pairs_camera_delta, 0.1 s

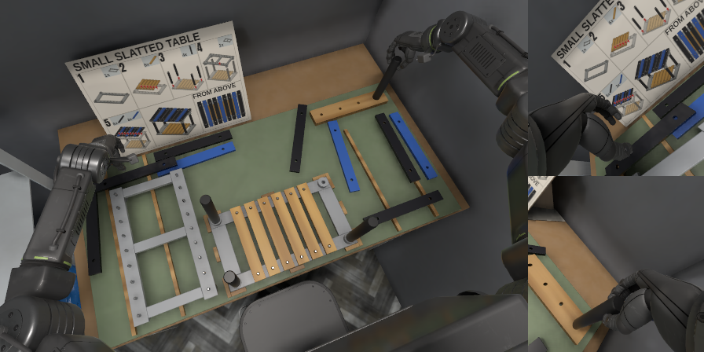R 371 -320 855, -2 39 92, -53 -79 32, 18, tips 13 21 104, 20 53 105, 6 51 105, -8 34 53, -18 33 48. L -369 -44 780, -2 38 92, 35 87 -35, 38, tips 13 -14 104, 20 -65 105, 6 -64 105, -9 -34 55, -19 -34 49. Base. Camera 847, 2 -38 -92

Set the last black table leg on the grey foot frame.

R: position x=+0 y=+0 z=+0 rotation rx=+0.0 ry=+0.0 rz=+0.0 grip=-15 thumb thumb_x=+1 thumb_y=+15 thumb_z=-4 index index_x=-2 index_y=-9 index_z=-3 middle middle_x=+0 middle_y=-7 middle_z=-3 ring ring_x=+0 ring_y=+0 ring_z=-3 little little_x=+1 little_y=+0 little_z=-2 | L: position x=+0 y=+0 z=+0 grip=-1 thumb thumb_x=+0 thumb_y=+0 thumb_z=+0 index index_x=+0 index_y=+0 index_z=+0 middle middle_x=+0 middle_y=+0 middle_z=+0 ring ring_x=+0 ring_y=+0 ring_z=+0 little little_x=+0 little_y=+0 little_z=+0 | base forward=+0 left=+0 turn_left=+0.0
